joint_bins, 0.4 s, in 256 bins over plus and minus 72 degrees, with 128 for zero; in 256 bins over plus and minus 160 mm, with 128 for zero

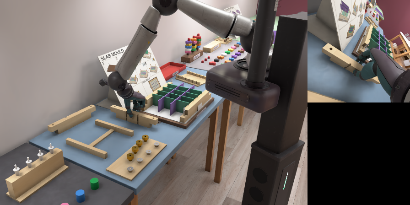R joints -45 70 8 79 132 -63 -28, 450 287 896, 1 -4 -100, 37 -93 4, 22, tips 15 29 125, 24 66 125, 6 65 126, -10 40 66, -21 39 60. Torso joints 860. Base. Camera -552 928 1524, 72 -54 -44, -60 -80 1

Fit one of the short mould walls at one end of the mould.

128 128 128 128 128 128 128 15 128 133 127 127 126 127 128 126 127 128 128 126 128 128 128 128 128 128 128
